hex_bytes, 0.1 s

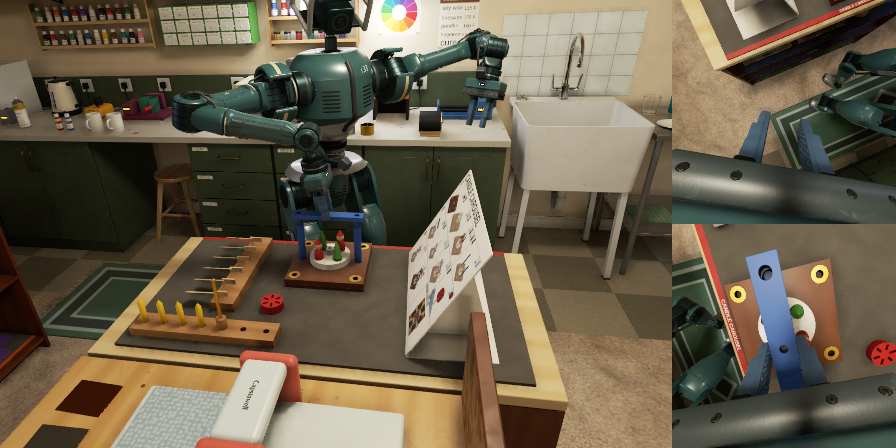R -49 553 1116, 17 98 -3, -18 0 -98, 29. L 396 404 1374, -23 95 -22, -70 0 71, 32. Base. Camera 734, -2 47 88, 100 5 0

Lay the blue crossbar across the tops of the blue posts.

7FD7FF80D80D807803FFF800800800800800800B50800800800
